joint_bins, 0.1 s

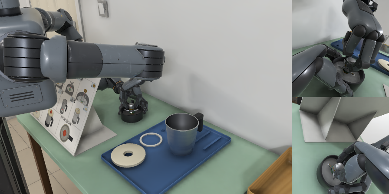R joints 79 15 -83 77 117 -72 -85, 417 137 65, 1 -2 -100, -89 45 -2, 19, tips 17 31 122, 25 66 124, 6 65 124, -13 41 57. L joints 47 77 -104 107 38 33 76, 424 154 24, -27 -79 -55, -92 38 -10, 92, tips 16 9 123, 29 -103 125, 6 -96 126, -14 -43 56. Torso joints 676. Base. Camera 140 -845 618, 29 84 -45, 94 -35 -4

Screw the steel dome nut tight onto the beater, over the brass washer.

129 142 120 150 116 161 173 11 128 126 129 129 129 129 128 129 129 128 128 128 128 128 128 127 128 128 128 205 128 128 128 128 128 128 128 128 128 128 128 128 128 128 128 128
